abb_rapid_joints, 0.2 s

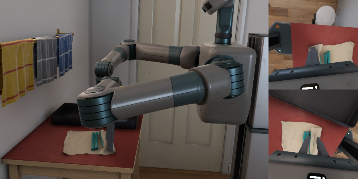R joints 93 27 -101 110 89 -80 -21, 543 -81 58, 0 0 -100, -97 -24 0, 31. L joints 81 31 -91 122 80 -89 15, 477 95 25, 0 0 -100, 97 24 0, 0. Torso joints 625. Base. Camera 272 1220 539, 10 -97 -23, -99 -11 3
T_ROB_R: MoveAbsJ [93.3,27.0,-101.0,110.2,89.4,-80.1,-20.7], vmax, fine, tool0;
T_ROB_R: g_MoveTo 31.0;
T_ROB_L: MoveAbsJ [80.7,30.9,-91.5,122.1,79.8,-89.1,15.3], vmax, fine, tool0;
T_ROB_L: g_MoveTo 0.0;
Set_torso [625.4];
Set_base [0.0,0.0,0.0];

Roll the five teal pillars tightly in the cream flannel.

T_ROB_L: MoveAbsJ [80.1,30.3,-91.8,121.5,79.1,-88.8,15.4], vmax, fine, tool0;
